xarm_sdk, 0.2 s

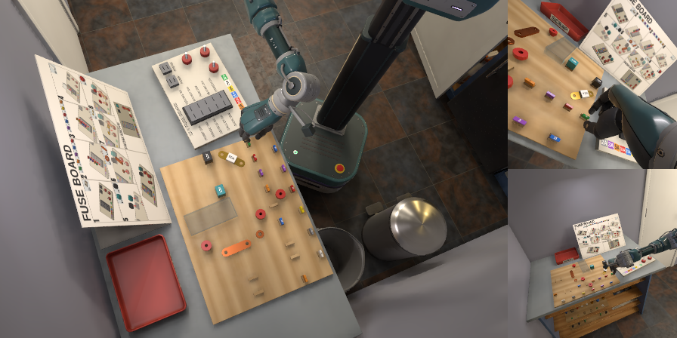R 421 -282 55, 4 -4 -100, 66 -75 6, 6, tips 15 32 125, 15 62 126, 6 44 74, -10 40 66, -21 39 60. Base. Camera 839 -220 1045, -32 -3 -95, -33 94 8
arm.set_servo_cartesian([421.3, -282.2, 54.8, 176.8, 0.0, 41.3])
arm.set_gripper_position(54)
arm.move_thumb(14.9, 31.6, 124.8)
arm.move_index(15.3, 61.6, 125.7)
arm.move_middle(6.4, 43.9, 74.0)
arm.move_ring(-9.9, 40.0, 65.9)
arm.move_little(-21.2, 39.4, 59.7)
base.move(0.0, 0.0, 0.0)

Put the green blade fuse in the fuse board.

arm.set_servo_cartesian([421.3, -282.3, 50.0, 176.8, 0.0, 41.1])
arm.set_gripper_position(56)
arm.move_thumb(15.7, 32.0, 124.1)
arm.move_index(15.2, 62.1, 125.8)
arm.move_middle(6.4, 43.8, 74.0)
arm.move_ring(-10.0, 40.0, 65.7)
arm.move_little(-21.0, 39.4, 59.8)
base.move(-0.2, -0.1, 0.0)
